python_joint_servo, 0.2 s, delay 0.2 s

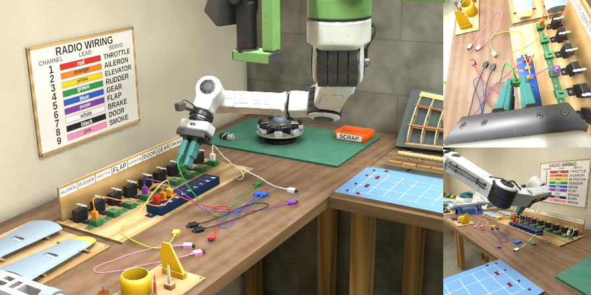R joints 62 61 -87 86 -82 79 -74, 799 16 132, -5 63 -77, 100 7 -1, 17. Torso joints 507. Base. Camera -406 1360 756, 59 -74 -31, -79 -61 -3
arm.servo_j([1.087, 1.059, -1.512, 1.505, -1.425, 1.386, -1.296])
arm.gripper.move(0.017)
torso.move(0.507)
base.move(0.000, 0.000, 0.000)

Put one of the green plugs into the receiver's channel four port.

arm.servo_j([1.001, 0.929, -1.438, 1.159, -1.250, 1.405, -1.632])
arm.gripper.move(0.000)
